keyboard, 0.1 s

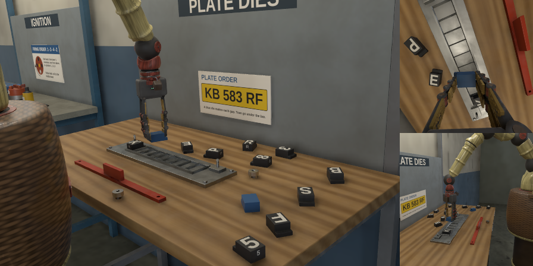R -169 346 1287, 0 100 -1, -91 0 -40, 47. Base. Camera 440, -2 27 96, 100 6 0

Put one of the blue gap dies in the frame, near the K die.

> a8 f4 w4 q5 x8
